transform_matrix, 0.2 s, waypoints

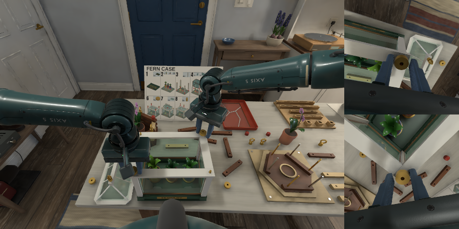R 501 -115 204, -1 0 -100, 58 81 -1, 30. L 353 115 204, -2 2 -100, -4 100 2, 30. Base. Head 0 42. Camera 113 0 638, 74 0 -67, 0 -100 0
right matrix: -0.811 0.585 -0.012 0.501 0.585 0.811 0.000 -0.115 0.010 -0.006 -1.000 0.204; gripper: 0.030
left matrix: -0.999 -0.036 -0.022 0.353 -0.036 0.999 0.022 0.115 0.021 0.023 -1.000 0.204; gripper: 0.030
base: 0.000 0.000 0.000
head: 0.000 0.732

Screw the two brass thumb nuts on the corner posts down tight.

right matrix: -0.989 0.144 -0.011 0.501 0.144 0.989 -0.005 -0.115 0.010 -0.007 -1.000 0.204
left matrix: -0.869 -0.494 -0.019 0.353 -0.494 0.869 0.021 0.115 0.007 0.028 -1.000 0.204
head: 0.001 0.732
